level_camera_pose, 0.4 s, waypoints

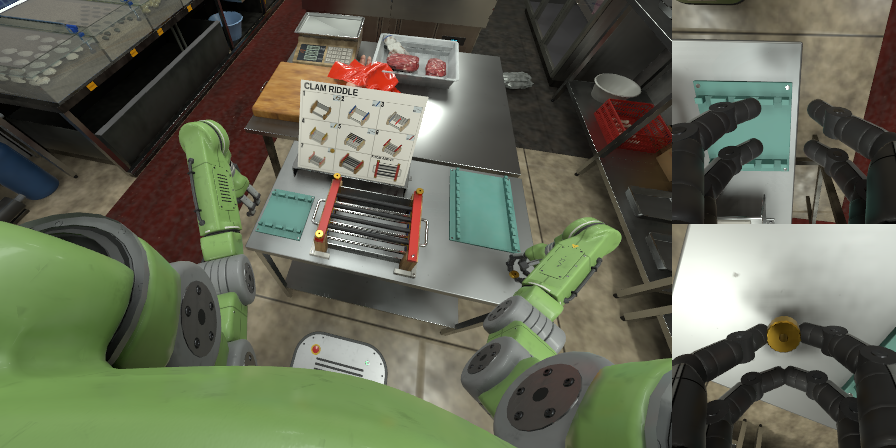R 587 760 258, 0 100 1, -29 -1 96, 18, tips 18 -17 146, 18 17 145, -18 5 142, -18 -5 141. L -283 620 419, 0 100 0, -97 0 24, 34, tips 18 25 147, 18 -25 146, -18 -25 147, -18 25 147. Base. Head 13 60. Camera 787, 0 87 50, 100 0 0
R647690315500600501471499596018t500500500i500500500m500500500r500500500 L429655355500600500403500524034t500500500i500500500m500500500r500500500 B500500500 E500500

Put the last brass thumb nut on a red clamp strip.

R626681317500600500471500596002t500519492i500472487m500486493r500513493 L429655355500600500403500524035 E499499
